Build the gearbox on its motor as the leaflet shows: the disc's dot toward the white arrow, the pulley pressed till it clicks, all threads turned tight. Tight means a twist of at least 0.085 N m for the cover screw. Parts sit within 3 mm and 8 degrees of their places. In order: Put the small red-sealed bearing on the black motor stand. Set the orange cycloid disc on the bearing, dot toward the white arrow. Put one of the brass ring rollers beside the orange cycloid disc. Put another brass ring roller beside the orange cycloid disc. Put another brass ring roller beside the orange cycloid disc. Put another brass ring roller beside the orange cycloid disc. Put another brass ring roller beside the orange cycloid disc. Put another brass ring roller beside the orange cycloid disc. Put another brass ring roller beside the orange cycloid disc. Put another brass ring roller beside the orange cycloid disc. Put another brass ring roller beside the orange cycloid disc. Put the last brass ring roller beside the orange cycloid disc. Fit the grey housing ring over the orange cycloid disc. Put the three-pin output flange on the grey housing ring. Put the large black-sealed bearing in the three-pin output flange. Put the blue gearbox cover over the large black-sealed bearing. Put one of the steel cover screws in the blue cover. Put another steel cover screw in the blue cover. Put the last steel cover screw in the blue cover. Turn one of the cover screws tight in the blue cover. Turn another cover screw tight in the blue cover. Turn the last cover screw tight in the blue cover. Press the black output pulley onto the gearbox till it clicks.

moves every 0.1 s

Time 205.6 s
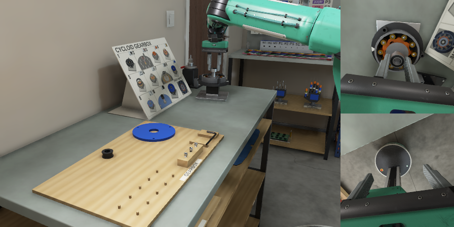C520 R627512557500600500563500578110e699460615 L553571595500600500407500537031e546502502

L501505498
L500505499
L500505499
L500504498
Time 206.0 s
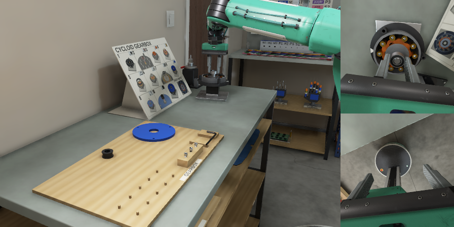C520 R627512557500600500563500578110e699460615 L553573595500600500407500537031e546504502

L501504498
L500504498
L500504499
L500504499e502502502
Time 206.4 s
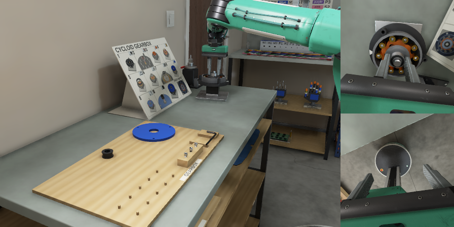C520 R627512557500600500563500578110e699460615 L553576595500600500407500537031e546505502

L500504498e502501503
L500502498
hold
hold
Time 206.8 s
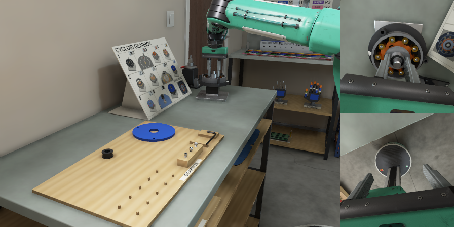C520 R627512557500600500563500578110e699460615 L553577595500600500407500537031e546505503

L501500499500500500510
L501500499500500500509
hold
L500499498
L500495498
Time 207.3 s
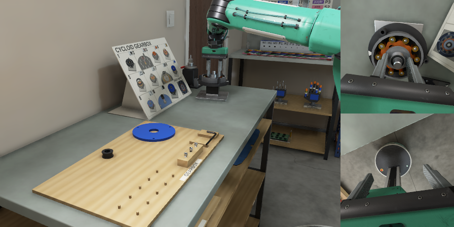C520 R627512557500600500563500578110e699460615 L553577595500600500407500537040e546505503

L500486498
L499479497
L498477494
L494480485500502500528
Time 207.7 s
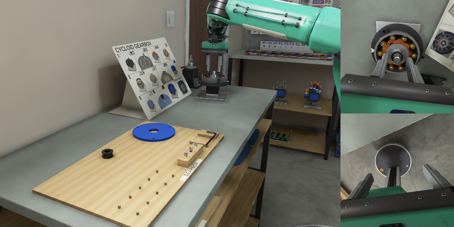C520 R627512557500600500563500578110e699460615 L552570594500600500407500538040e545501501

L485485471500507500500
L478491458500511500500
L475496451500512500500
L476500450500510500500
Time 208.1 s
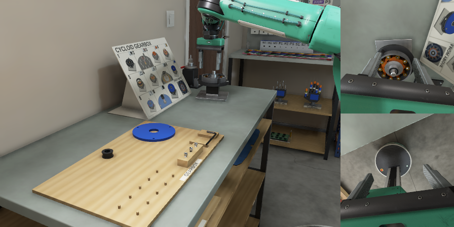C520 R627512556500600500563500578110e699460615 L544566578500600500413500550068e535497486

L476503451500509500500
L476504452500510500500e481500456
L478505455499512499500e485502460
L479506456499514499500e487505462
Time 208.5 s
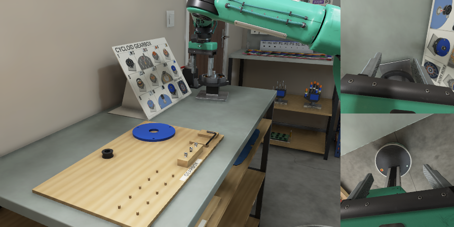C520 R627512556500600500563500578110e699460615 L534568558500600501422499563068e527496466

L479507457499515500500e489505461
L478507456500515500500
L477508454500514500500
L476509452499513500500
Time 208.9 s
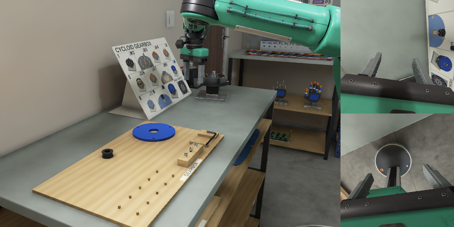C520 R627512556500600500563500578110e699460615 L524571539500600501438499579068e522499447

L476509452499512500500
L476509451500512500500e499507455
L477509452500513500500
L476508452500513500500
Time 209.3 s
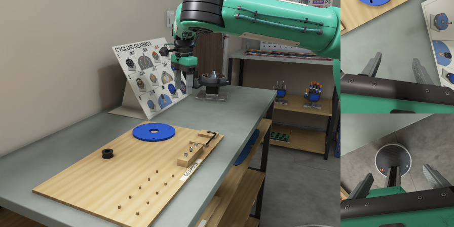C520 R627512556500600500563500578110e699460615 L513576518500600501454499589068e522503427

L476509451499513500500
L476509452499512500500
L477509452500512500500e508508464
L478508455500513500500e509506467
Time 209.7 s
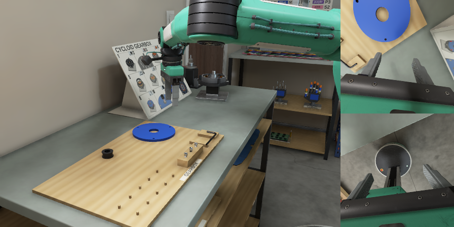C520 R627512556500600500563500578110e699460615 L502580497500600501472500596068e525507408

L481507462500515500500
L485506469499515500500
L489505475499512500500
L490506477500509500500
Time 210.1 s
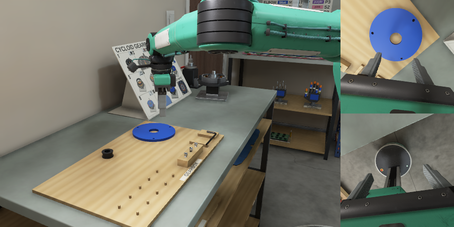C520 R627512556500600500563500578110e699460615 L494583483500600500493500600068e528510398

L489508476
L488510476
L490514479
L493516484
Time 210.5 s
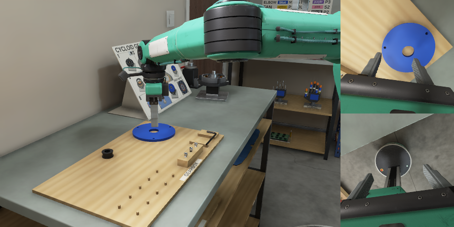C520 R627512556500600500563500578110e699460615 L489588473500600501497499600068e531513392

L497514491
L500508498
hold
hold
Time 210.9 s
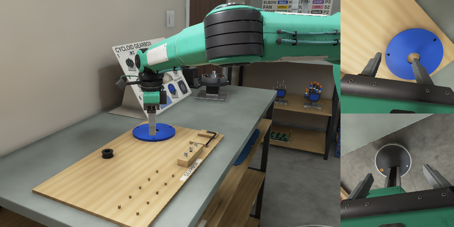C520 R627512556500600500563500578110e699460615 L488593471500600500496500600068e531515391

hold
L501499500
hold
L502499501
hold
L502499501
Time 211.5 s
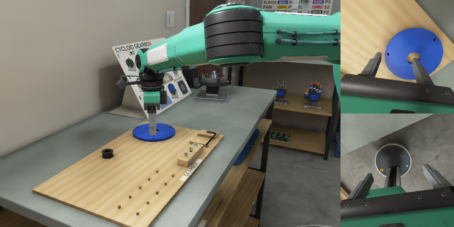C520 R627512556500600500563500578110e699460615 L488593471500600500496500600068e531515391

hold
hold
L501501500
L502504500
L502509499e498500504
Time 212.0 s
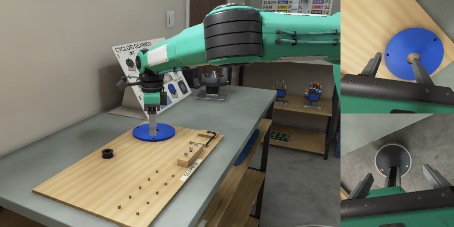C520 R627512556500600500563500578110e699460615 L488594471500600500496500600068e531515392

L502512499500501501500e498500504
L501510499
L502506499
hold
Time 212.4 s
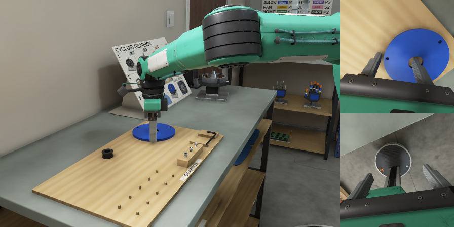C520 R627512556500600500563500578110e699460615 L488599471500600500497500600068e531515392

hold
L501499500500500500460
L501499501500500500460
L501499501500500500460
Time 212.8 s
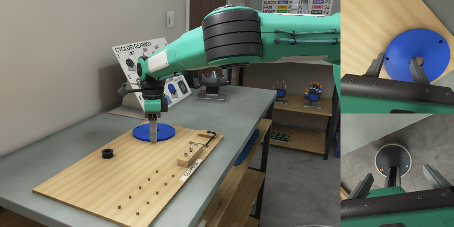C520 R627512556500600500563500578110e699460615 L488599471500600500497500600057e531515392

L501499500500500500490
L501499500500500500490
L501499500500500500490
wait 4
L501489500
L502480501
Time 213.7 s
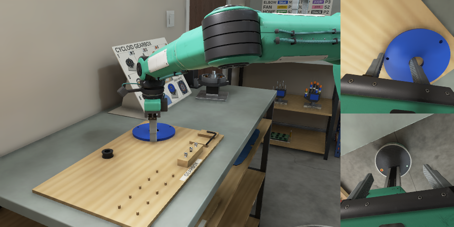C520 R627512556500600500563500578110e699460615 L488598471500600500497500600057e531515392

L506478507
L511481516
L517482529500499500500
L523482538500498500500e490489524
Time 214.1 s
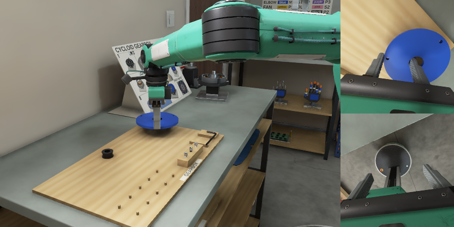C520 R627512556500600500563500578110e699460615 L492589478500600500496500600057e530513395

L527482543500497500500
L528483544500497500500
L528484545500497500500
L528483545501497500500e490490539
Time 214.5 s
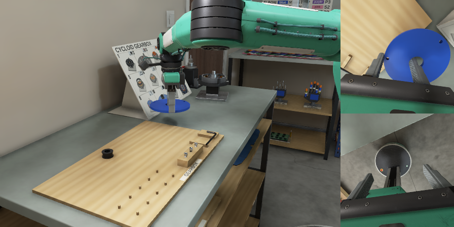C520 R627512556500600500563500578110e699460615 L504583497500600500492500600057e525508408

L528483544501498500500e492488539
L528483544501498500500e494487540
L527484544500497500500
L527483545500497500500
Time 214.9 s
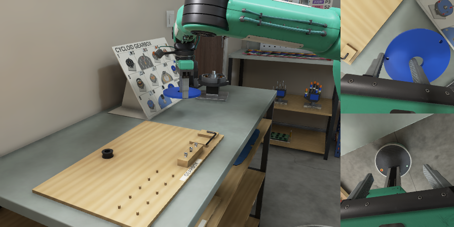C520 R627512556500600500563500578110e699460615 L516576516500600500488500599057e522503425

L527483545501498500500
L528484544501498500500
L528485544500497500500
L528486544500496500500e506489548
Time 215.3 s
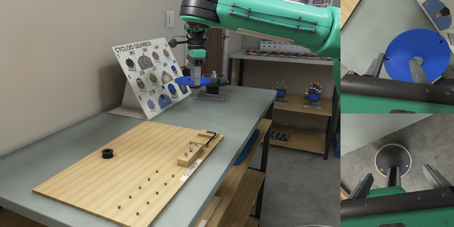C520 R627512556500600500563500578110e699460615 L527570535500600499484501599057e522499444

L527487545501497500500
L528488545501498500500
L528491545501498500500
L528493545501498501500
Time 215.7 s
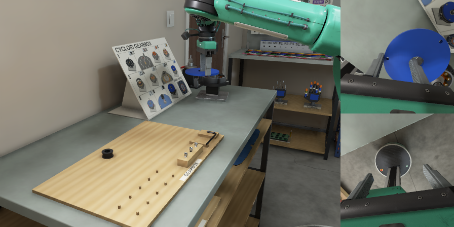C520 R627512556500600500563500578110e699460615 L539565556500600500480500598057e526496464

L527495544501498501500
L527497543501498500500e519500546
L524499538501498500500
L521501532501498500500
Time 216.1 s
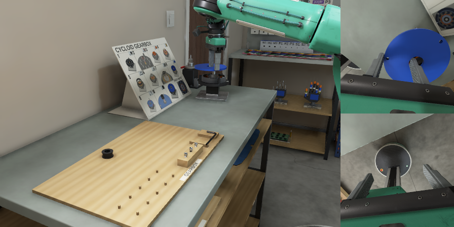C520 R627512557500600500563500578110e699459615 L550564574500600500477500597057e534496483

L516505525
L512508519
L507508510
L502506502
